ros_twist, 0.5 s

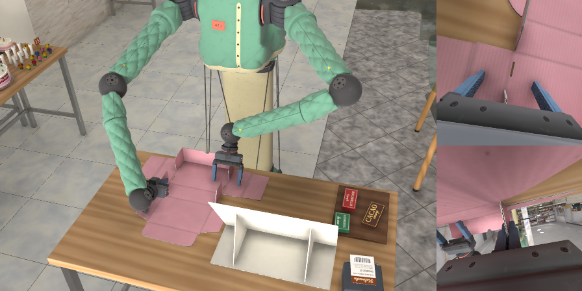R 724 -124 48, -94 2 -35, -3 -100 0, 2. L 627 117 18, 43 -1 -90, -1 -100 0, 100. Base. Camera 2028 635 1346, -74 -29 -61, -32 95 -6

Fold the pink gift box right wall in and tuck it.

right_twist: {linear: {x: -0.027, y: -0.001, z: 0.014}, angular: {x: -0.01, y: -0.50, z: 0.01}}
right_gripper: {position: 0.000}
left_twist: {linear: {x: 0.000, y: 0.000, z: 0.000}, angular: {x: 0.00, y: 0.00, z: 0.00}}
left_gripper: {position: 0.100}
cmd_vel: {linear: {x: 0.000, y: 0.000}, angular: {z: 0.000}}
